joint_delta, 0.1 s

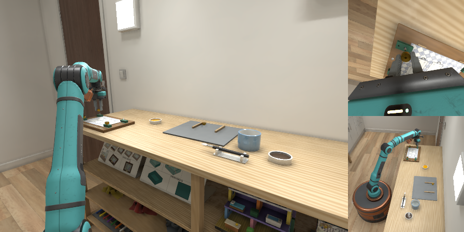R joints -65 28 67 0 85 -165, 428 790 917, 0 0 -100, 76 -65 0, 25. Base. Camera 36 -621 1180, 58 78 -23, 80 -60 -2

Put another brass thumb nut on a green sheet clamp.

R501505497500498499475 B500500500
